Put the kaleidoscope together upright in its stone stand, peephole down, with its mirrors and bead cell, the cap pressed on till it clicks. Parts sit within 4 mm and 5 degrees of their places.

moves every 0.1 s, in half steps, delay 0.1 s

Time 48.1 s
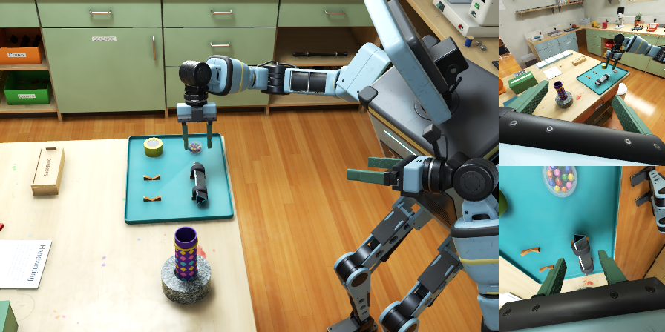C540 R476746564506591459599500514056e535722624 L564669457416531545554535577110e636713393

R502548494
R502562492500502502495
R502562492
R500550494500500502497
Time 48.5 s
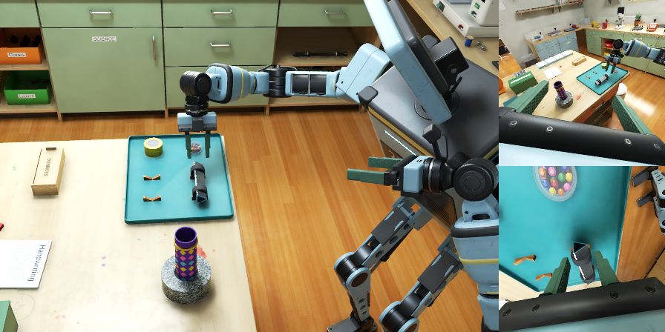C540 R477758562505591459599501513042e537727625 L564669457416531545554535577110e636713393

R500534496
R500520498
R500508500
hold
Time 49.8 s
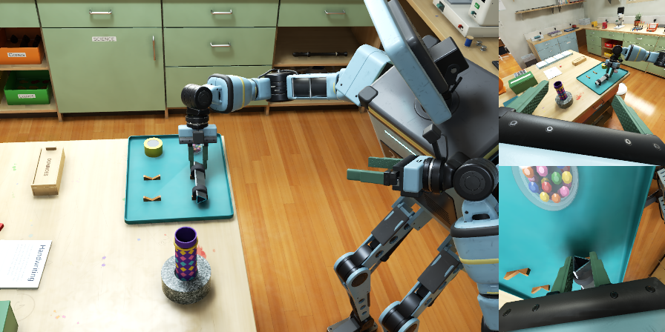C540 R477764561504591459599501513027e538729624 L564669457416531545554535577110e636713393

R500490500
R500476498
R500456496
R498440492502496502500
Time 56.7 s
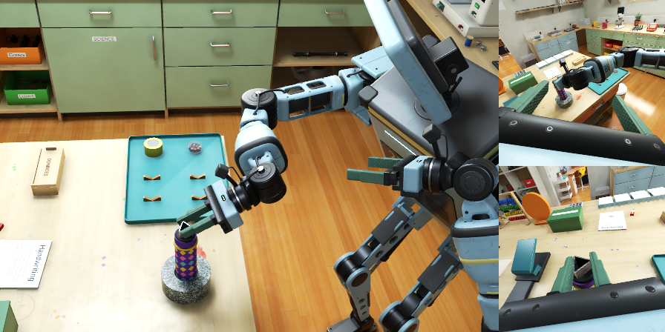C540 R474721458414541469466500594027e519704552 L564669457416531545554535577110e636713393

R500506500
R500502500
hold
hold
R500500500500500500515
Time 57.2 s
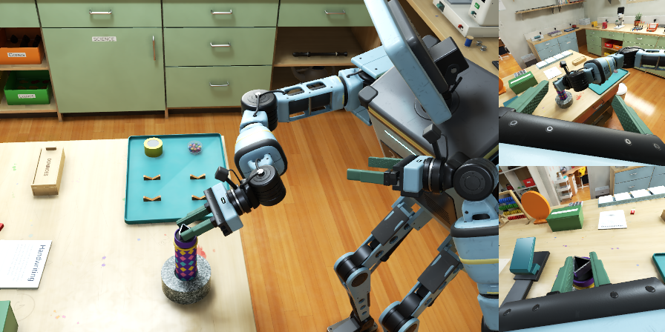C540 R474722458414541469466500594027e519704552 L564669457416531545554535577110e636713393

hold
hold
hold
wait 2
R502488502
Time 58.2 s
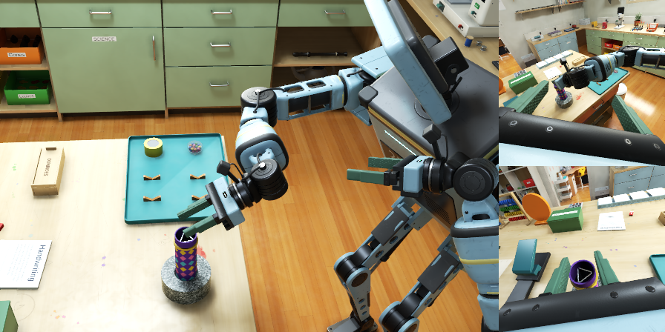C540 R475717460414541470467500594042e518702553 L564669457416531545554535577110e636713393

R496498584502508488500
R492516598502510484500
R490526604502510482505e490500586
R492530608504510482500e496504588
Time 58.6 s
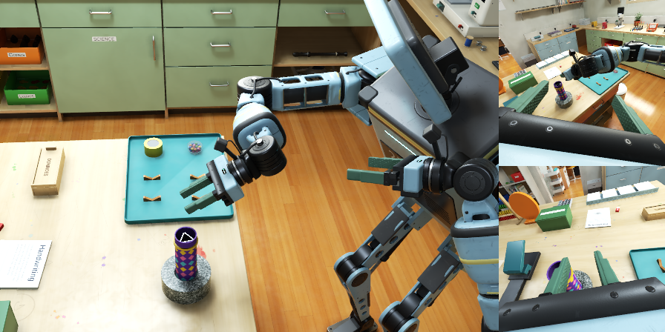C540 R474716479417550475473503596044e514701571 L564669457416531545554535577110e636713393

R492528608504510482511e502508588
R492530606502510482500e506504588
R494534606502510482510
R496530608502512482500
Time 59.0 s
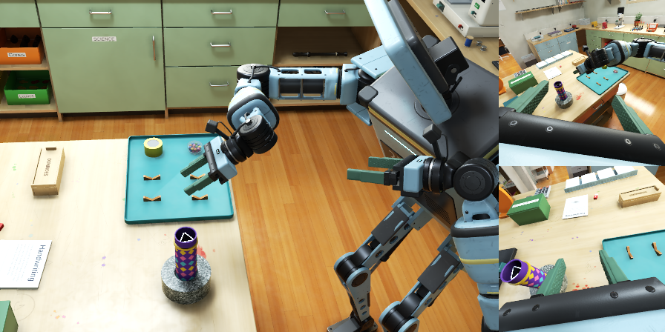C540 R472722500422560481479504598058e515702586 L564669457416531545554535577110e636713393

R496530608502512482505
R496534606504510482500
R496532606504510482500
R498532604502510482500
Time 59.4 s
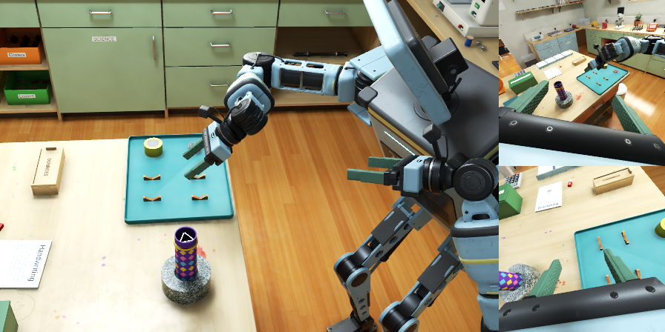C540 R471729523430570488487504599074e519703605 L564669457416531545554535577110e636713393

R498534604502510482500
R500534606502510484500
R500534606502510484500
R500534604502510482500
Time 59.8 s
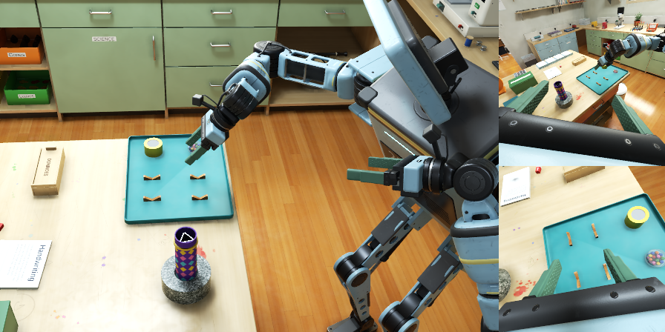C540 R471736546438578494495504600074e528702622 L564669457416531545554535577110e636713393

R502534604502510482500
R502536604502510484500
R504536604502510484500
R504532596502508484500
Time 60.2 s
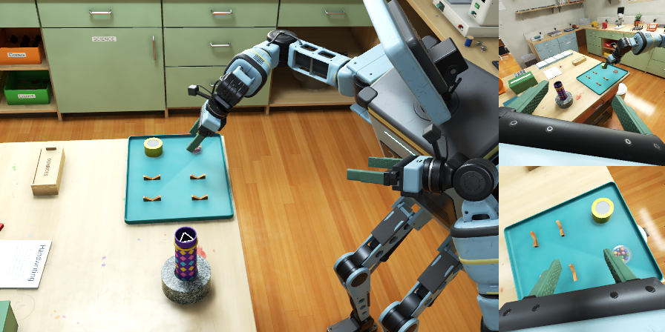C540 R471745572450586500504502600074e541698638 L564669457416531545554535577110e636713393

R502528584502508486500
R502520560502506490500
R502514536502504494500
R500506518
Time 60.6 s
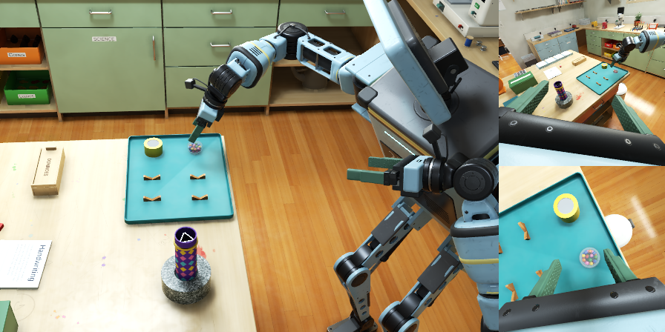C540 R471750588458591503509500600074e546696643 L564669457416531545554535577110e636713393

hold
hold
hold
R500510498
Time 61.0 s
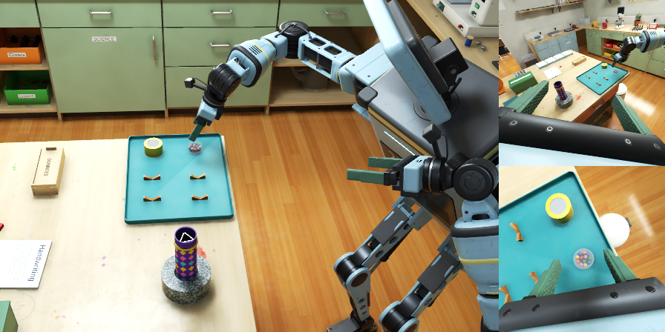C540 R471751589458591504510500600074e547696643 L564669457416531545554535577110e636713393

R500524498500498500493
R500540498
R500550498500500498491
R498550498
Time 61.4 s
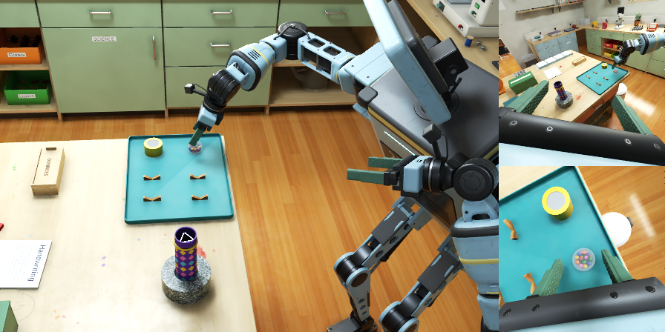C540 R471757589458591504509500600061e546697643 L564669457416531545554535577110e636713393

R498542500
R498530500
R500516500
R500506500
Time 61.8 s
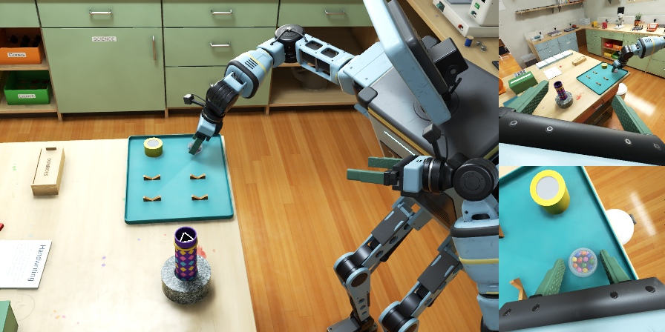C540 R471765589459591504509500600061e545699641 L564669457416531545554535577110e636713393

hold
hold
R500500500500500500495
hold
R500500500500500500495
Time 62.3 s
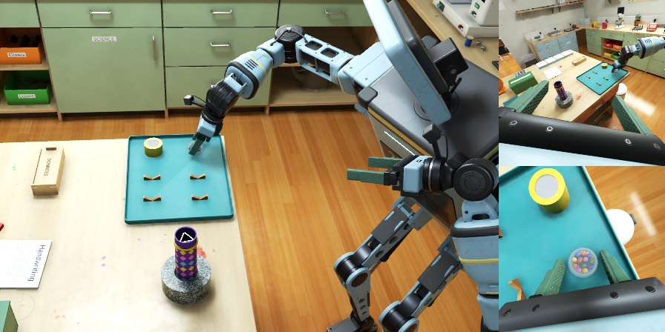C540 R471765589459591504509500600059e545699641 L564669457416531545554535577110e636713393

R500500500500500500495
R500500500500500500495
R500500500500500500495
R500500500500500500495
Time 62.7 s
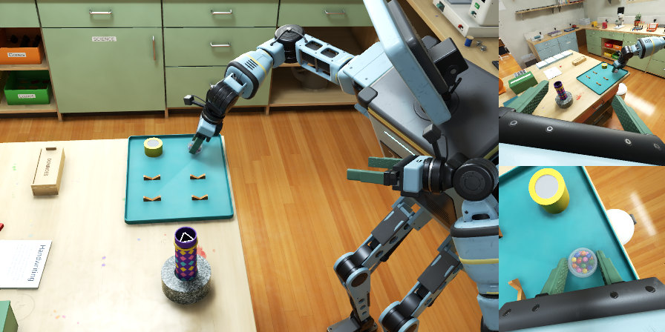C540 R471765589459591504509500600049e545699641 L564669457416531545554535577110e636713393

hold
R500498500
R500490500500500500495
R500476498
R498460488500498500500
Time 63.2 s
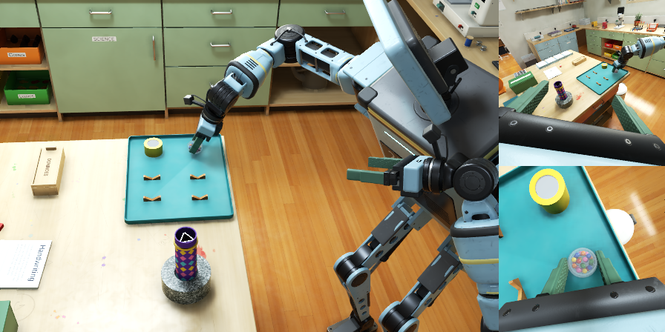C540 R471764589459591504509500600048e545699641 L564669457416531545554535577110e636713393

R500446474500494500500
R500442448500488500500
R500446426500484500500e466500472
R500452408500482500500
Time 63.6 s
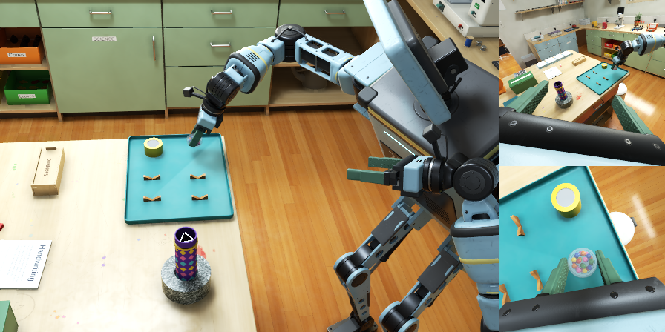C540 R471754583459591502504500600047e543698640 L564669457416531545554535577110e635713393

R500454400500480500500
R502460398500478500500
R502460396500478500500
R502460396500478500500
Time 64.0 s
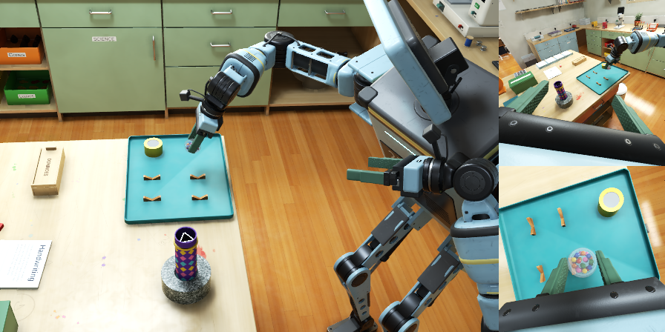C540 R471744562459591496489500599047e533700630 L564669457416531545554535577110e636713393

R504462396500476500500
R504462394498476500500
R504464394500478500500e460492422
R504464396500478500500e464486420
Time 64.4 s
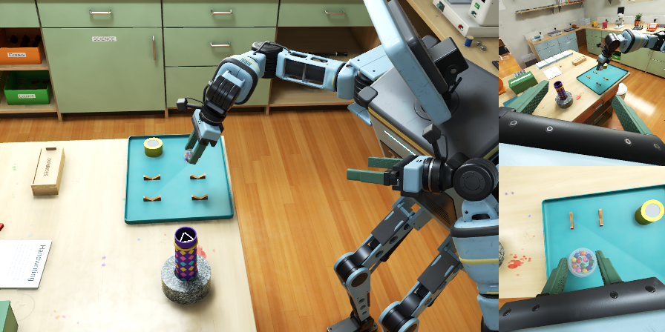C540 R472735539461591488472500596047e523701615 L564669457416531545554535577110e636713393

R504466394500478502500e470486422
R506468394498478500500
R506468394500476500500
R506470394500476500500
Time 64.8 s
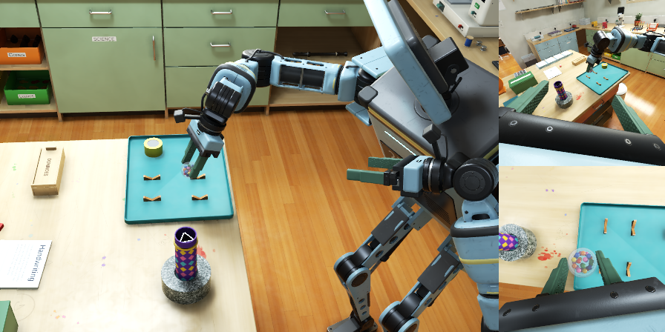C540 R474728516463591482456500590047e516698596 L564669457416531545554535577110e636713393

R506472392498476502500
R508474392498476502500
R508474394500478500500
R508476402500480500500
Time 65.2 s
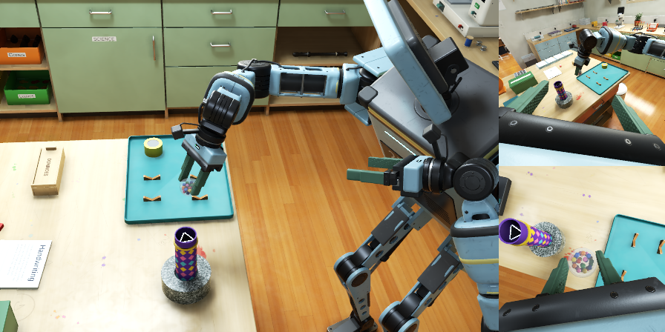C540 R476721489467591475439500579047e514694571 L564669457416532545554535577110e636713393

R508480414500480500500
R504484438498486502500
R502490462498492502500
R500496484
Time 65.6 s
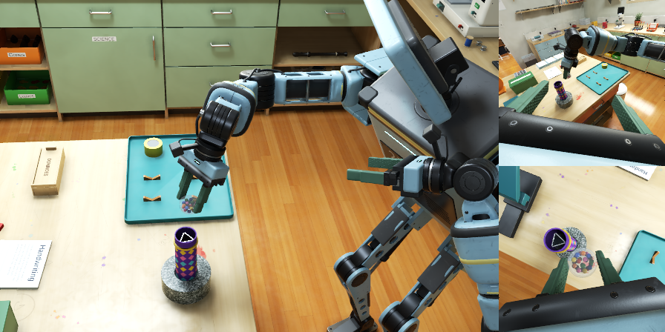C540 R477717474471591471430500571047e516691559 L564669457416531545554535577110e636713393

hold
R500500500500500500500
hold
R500500498
R498500488
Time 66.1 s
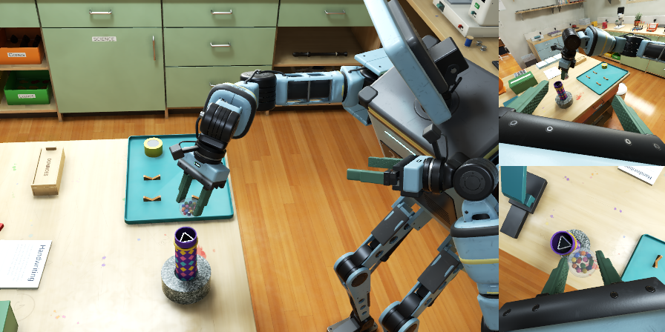C540 R477717472471591470429500570047e517691557 L564669457416531545554535577110e636713393

R498500472
R496500450
R494502436
R496510444
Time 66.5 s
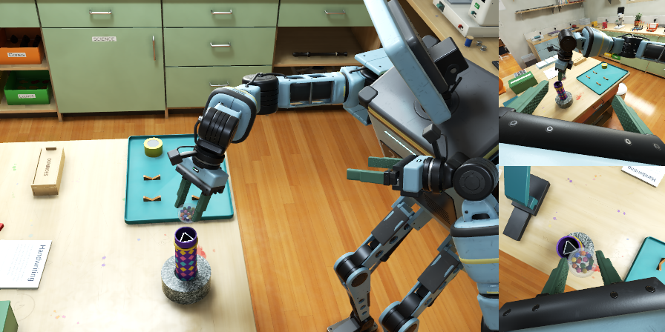C540 R477717466471591470429500570047e519690550 L564669457416531545554535577110e636713393

R498516464
R498522484
R498524496e498504498
R500518500
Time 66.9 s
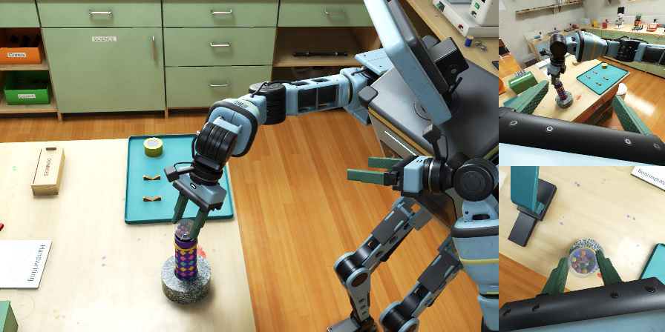C540 R476721457471591470429500570047e522690541 L564669457416531545554535577110e636713393

R500508500
R500504500
hold
hold
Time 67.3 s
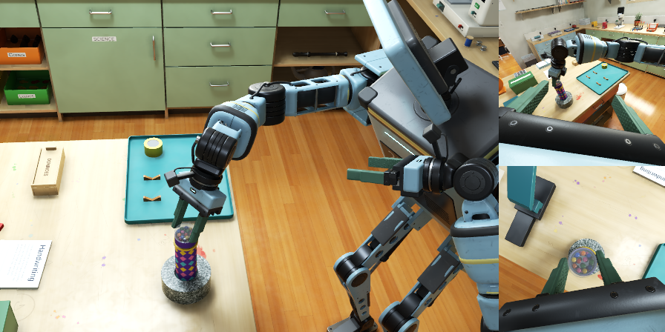C540 R476723457471591470429500570047e522691542 L564669457416531545554535577110e635713393

R500502500500500500526
hold
hold
hold
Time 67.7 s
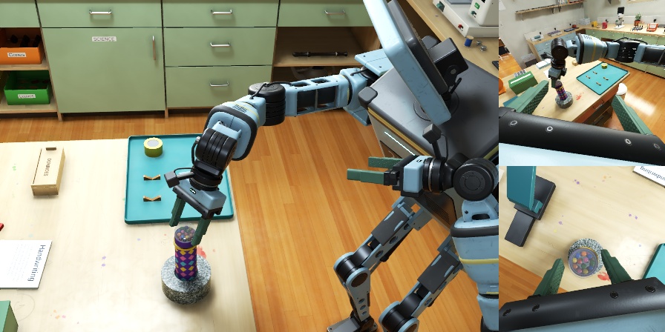C540 R476723457471591470429500570073e522691542 L564669457416531545554535577110e635713393

hold
hold
R502488502
R504476506
R506462520500502500500
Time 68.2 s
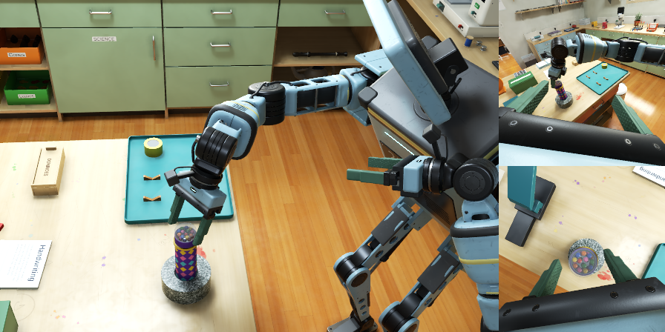C540 R476721457471591470429500570073e522690542 L564669457416531545554535577110e635713393

R506456536500506500500
R502462558500510500500
R498478578500514500500
R494490594500516500500
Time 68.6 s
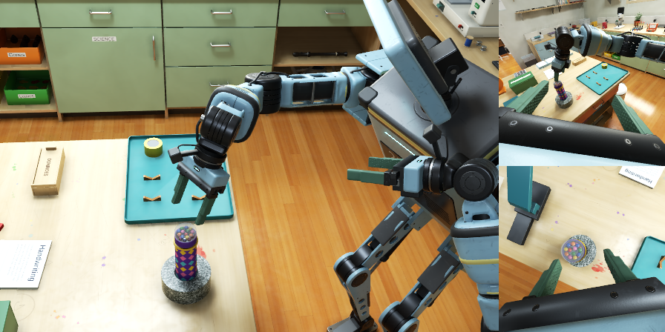C540 R477713469468591472434500575073e518688554 L564669457416531545554535577110e636713393

R492500602500518500500
R490506606500518500500
R488508604500518502503e492510592
R484510604500520502500e498506590
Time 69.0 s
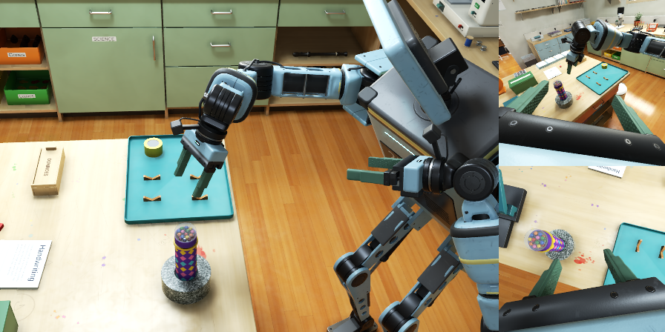C540 R474713492464590476445500583075e514690574 L564669457416531545554535577110e636713393

R482516602500520500504e504510588
R480520602500520500500
R478518602500520500500
R476524600500518500500
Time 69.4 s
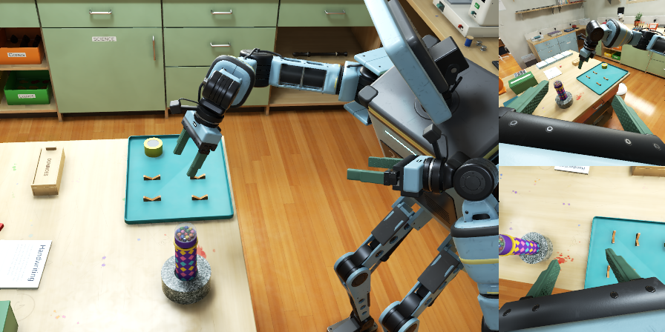C540 R471716511460590481456500590079e515692588 L564669457416531545554535577110e636713393

R474524598500518500500
R472528596500520500500
R470530594500520502503
R468536594500518502500
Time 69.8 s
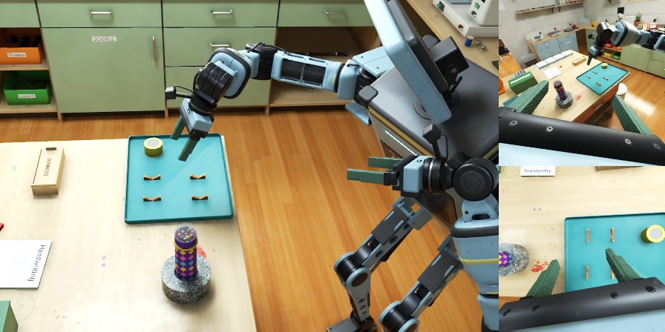C540 R465722533457589487470500595081e519696604 L564669457416531545554535577110e636713393

R466536594500518502500
R464538592500518502500e524502548
R462540588500518500500
R460542586500518500500
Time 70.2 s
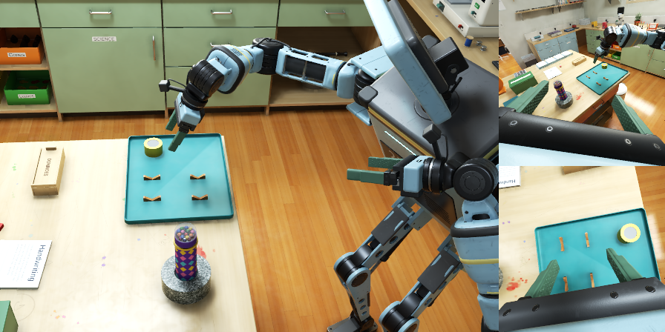C540 R457730553455589493483500599082e524698617 L564669457416531545554535577110e636713393

R460546584500518502500
R458548584500518502500
R458548580500518502500
R460544574500516502500
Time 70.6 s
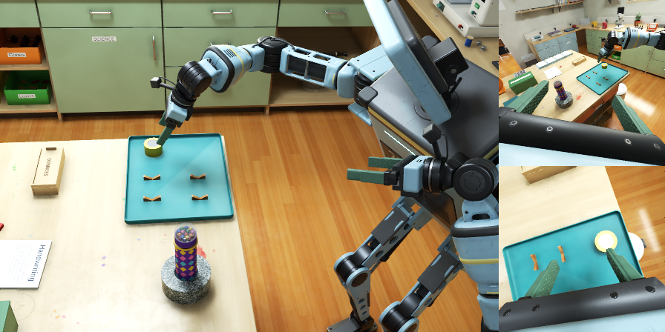C540 R447740571454589499497500600082e528700623 L564669457416531545554535577110e636713393

R466538564500512502500
R476526546500510502500
R486516528
R494508512
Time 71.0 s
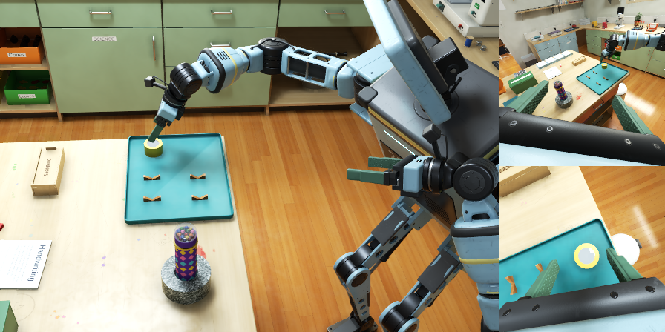C540 R441747583453588503506500600082e530702625 L564669457416531545554535577110e636713393

R498502504500502500500
hold
hold
R500512498500500500497
